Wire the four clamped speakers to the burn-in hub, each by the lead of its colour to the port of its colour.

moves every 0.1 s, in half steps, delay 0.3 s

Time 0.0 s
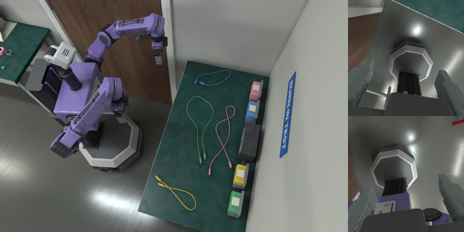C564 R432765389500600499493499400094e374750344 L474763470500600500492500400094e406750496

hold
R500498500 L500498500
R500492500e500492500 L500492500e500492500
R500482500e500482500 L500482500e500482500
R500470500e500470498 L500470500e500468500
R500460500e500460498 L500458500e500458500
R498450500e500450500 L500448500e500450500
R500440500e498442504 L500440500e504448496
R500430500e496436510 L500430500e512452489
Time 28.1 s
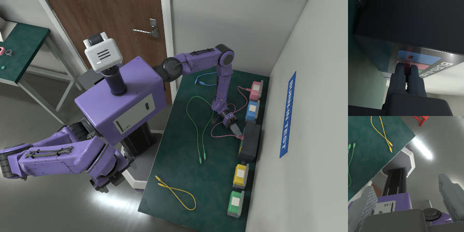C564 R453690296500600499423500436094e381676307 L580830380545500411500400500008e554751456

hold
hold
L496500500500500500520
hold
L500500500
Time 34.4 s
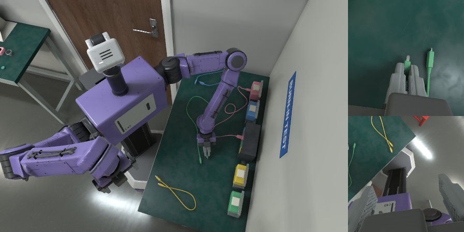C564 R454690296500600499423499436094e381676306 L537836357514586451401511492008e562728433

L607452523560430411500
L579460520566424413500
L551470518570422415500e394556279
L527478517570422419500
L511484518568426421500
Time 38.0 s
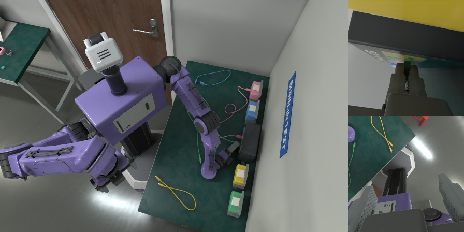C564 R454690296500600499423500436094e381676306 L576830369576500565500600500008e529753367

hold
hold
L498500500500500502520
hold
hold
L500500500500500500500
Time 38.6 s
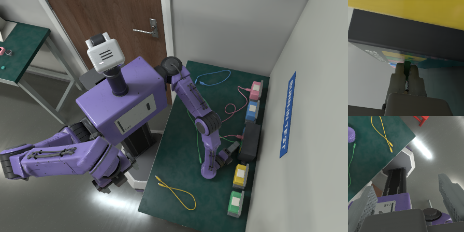C564 R454690296500600499423499436094e381676306 L575830369577500564500600500028e529753367

hold
L500500498
L496500494
L483496487
L469490479
L455466474
L447444472496502504500
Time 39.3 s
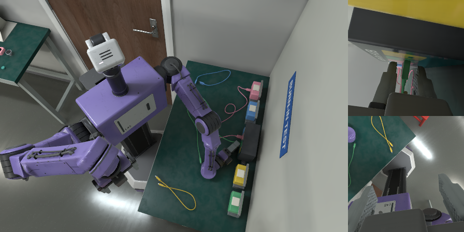C564 R454690296500600499423499436094e381676306 L575830369577500564500600500028e528753367

L445430473487510517500e516396491
Re500500500 L445434473474520533500e547370518
L444458469458534552500e579366552
L440484463443548569500
L438506457434558577500
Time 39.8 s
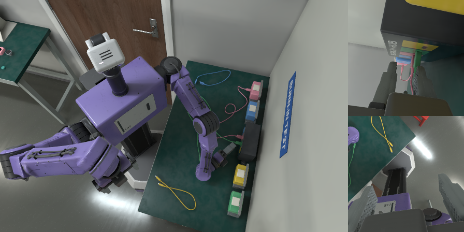C564 R454690296500600499424500436094e381676306 L566822364578506562495600497028e529739365

L434516455428566581500
L428522457424570582500e612456675
L418528462422570580500e608490701
L405534472420570580500e592526722
L391538481418568578500e569562735
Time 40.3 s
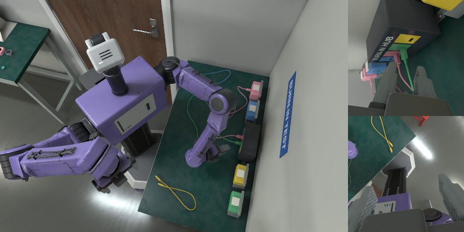C564 R454690296500600499424500436094e381676306 L556820357578559522447580472028e549720386

L378542494419564574500
L374542504423556570500
L392534509438544555500
L419528514456532540500
L453518512475520523500
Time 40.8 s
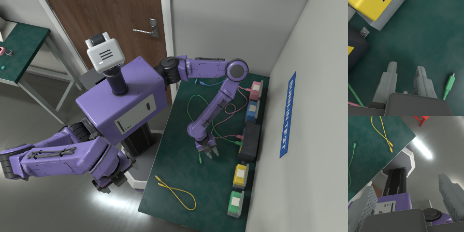C564 R454690296500600499424500436094e381676306 L537827352534582454406526477028e562730428

L476512509
hold
hold
hold
hold
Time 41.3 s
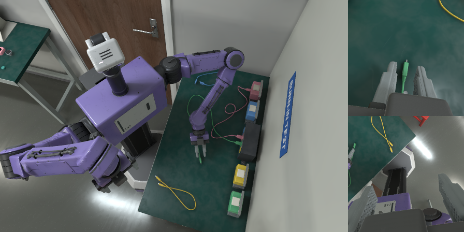C564 R454690296500600499423500436094e381676306 L524831353507572431400501491028e560738443

hold
L500512494
L499524486
L501542480
L501554480
L501550486
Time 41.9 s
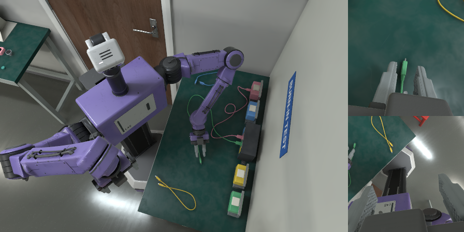C564 R454690296500600499424499436094e381676306 L524833353506572431400500492028e560739441

L500538492
L500522498
hold
hold
hold
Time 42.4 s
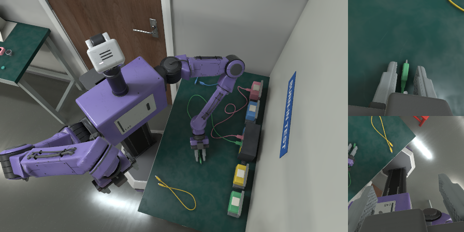C564 R454690296500600499424499436094e381676306 L524841350506572431400500492028e561744434

hold
L500500500500500500472
hold
hold
hold
L500498500
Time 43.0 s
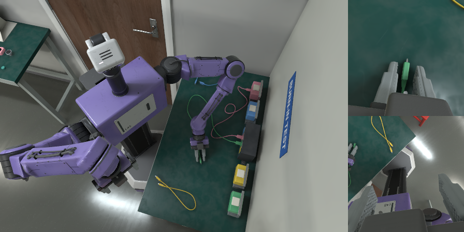C564 R454690296500600499424499436094e381676306 L524842350506572431400500492008e561744434

L500492500500498500500
L502476496494492504500e497500522
L507454488486480511500e494502536
L517434473473464523500
L528416459456446536500
L537410442442434551500
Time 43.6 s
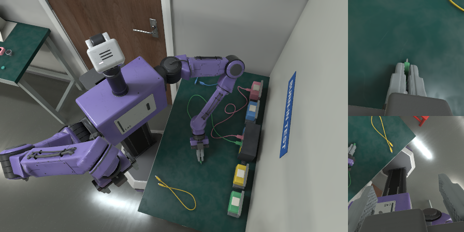C564 R454690296500600499423499436094e381676306 L525839350507571430401498488007e561744436

L545408428431430561500
L548414412423432568500
L551424397417438574500
L553440381416444578500
L556462367416450582500e490574404
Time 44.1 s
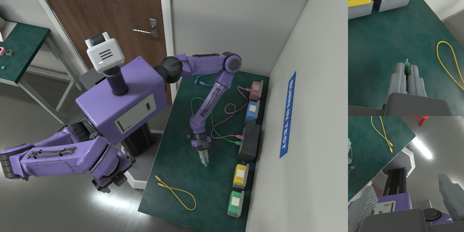C564 R454690296500600499424499436094e381676306 L532823339521547414419458458007e559748442

L558484361418456586500e481582389
L557508359422460586500e466588379
L550520376432468577500e459580388
L537524402447476561500
L525520437466484542500
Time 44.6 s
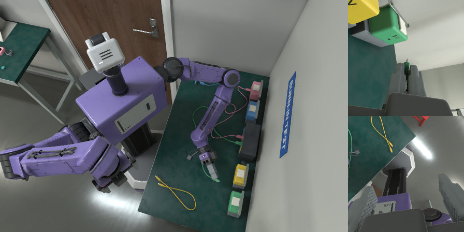C564 R454690296500600499424499436094e381676306 L544816311538509408476405481007e557762425

L512512467481492523500
L505506486
hold
hold
hold
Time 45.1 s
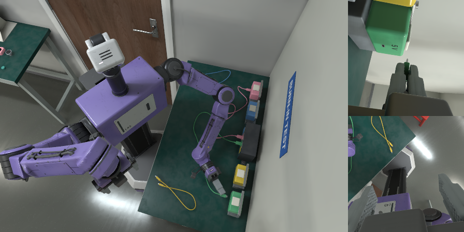C564 R454690296500600499424499436094e381676306 L548819301545500411500400500007e552770412

L502518496
L504536490
L507556486
L511562481
L517550483
L519530487
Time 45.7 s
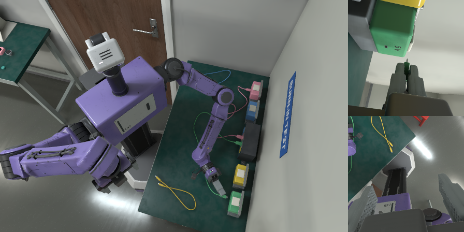C564 R454690296500600499423499436094e381676306 L549822300545500411500400500007e550772410

L520514491
L518504495
L518500497500498500500
L522500499500494500500
R502500498 L534500494500492500500
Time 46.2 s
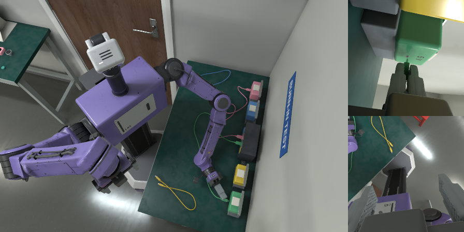C564 R454690296500600499423499436094e381676306 L552829297545500411500400500007e547774406

L544500490500490500500e498504496
L545500488
hold
hold
hold
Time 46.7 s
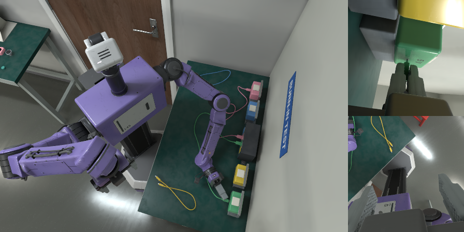C564 R453690297500600499423500436094e381676307 L552829297545500411500400500007e547775406

hold
hold
L534500494500492500500
L526500501500494500500
L524500501
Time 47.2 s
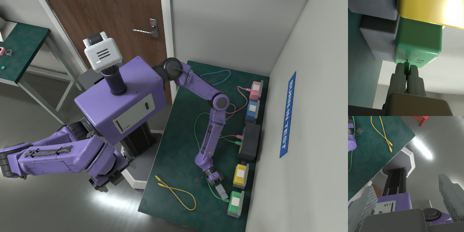C564 R452690297500600499423500436094e381676307 L553829297545500411500400500007e547775406

L530500499500494500500
L536500494500492500500
L538500490500490500500
L538500490
L538500490500490500500
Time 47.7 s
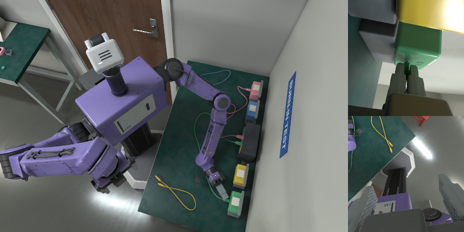C564 R453690296500600499423500436094e382676306 L554829297545500410500400500007e548774406

hold
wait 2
L526500495500494500500
L516500497500496500500
L506500500500498500500
L498500500500500500500
